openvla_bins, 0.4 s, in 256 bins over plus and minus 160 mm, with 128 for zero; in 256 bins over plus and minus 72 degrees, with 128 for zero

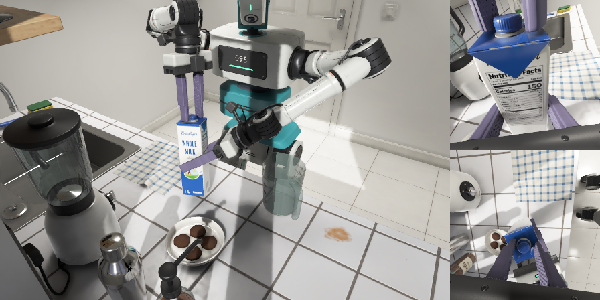R -90 -97 882, 3 92 39, 68 -30 66, 40. L -104 36 940, -83 40 38, 23 -38 89, 67. Camera 693, -2 -82 -57

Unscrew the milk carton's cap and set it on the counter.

128 127 128 128 128 128 0 128 128 128 128 128 128 121
